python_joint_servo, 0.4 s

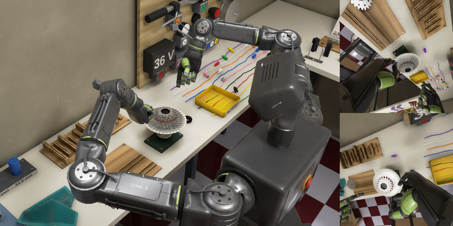R joints 114 53 -110 82 129 -81 79, 491 -212 220, -38 79 -48, 46 -29 -84, 31, tips 16 15 107, 16 78 108, 6 43 74, -10 40 66, -21 39 60. L joints 90 31 -78 92 115 -68 151, 480 -46 232, -2 -98 -20, 11 -21 97, 0, tips 33 -78 94, 29 -110 121, 5 -40 64, -10 -38 59, -22 -38 55. Torso joints 372. Base. Camera -211 768 1067, 47 -62 -63, -77 -64 5
right.servo_j([1.984, 0.918, -1.916, 1.433, 2.254, -1.405, 1.372])
right.gripper.move(0.031)
right.move_thumb(0.016, 0.015, 0.107)
right.move_index(0.016, 0.078, 0.108)
right.move_middle(0.006, 0.043, 0.074)
right.move_ring(-0.010, 0.040, 0.066)
right.move_little(-0.021, 0.039, 0.060)
left.servo_j([1.574, 0.538, -1.362, 1.603, 2.016, -1.194, 2.642])
left.gripper.move(0.000)
left.move_thumb(0.033, -0.078, 0.094)
left.move_index(0.029, -0.110, 0.121)
left.move_middle(0.005, -0.040, 0.064)
left.move_ring(-0.010, -0.038, 0.059)
left.move_little(-0.022, -0.038, 0.055)
torso.move(0.372)
base.move(0.000, 0.000, 0.000)

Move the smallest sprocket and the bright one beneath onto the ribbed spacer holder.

right.servo_j([1.981, 0.927, -1.925, 1.439, 2.360, -1.404, 1.627])
left.servo_j([1.601, 0.486, -1.386, 1.569, 2.022, -1.173, 2.659])
left.move_thumb(0.033, -0.078, 0.095)
left.move_middle(0.005, -0.041, 0.064)
torso.move(0.370)
